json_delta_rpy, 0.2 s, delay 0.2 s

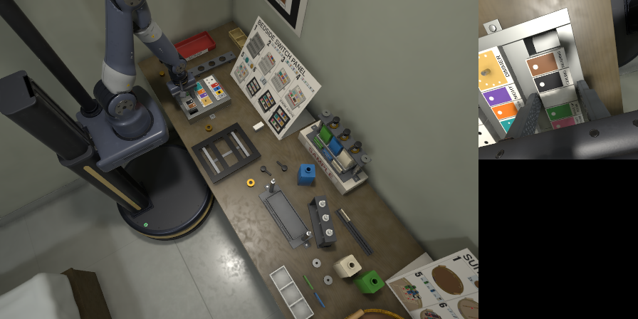R 303 39 63, 0 0 -100, -100 0 0, 53. Base. Camera 132 -761 1122, 19 37 -91, 86 -51 -3

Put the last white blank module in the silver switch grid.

{"arm": {"position": {"x": 12.9, "y": -18.0, "z": 17.5}}}
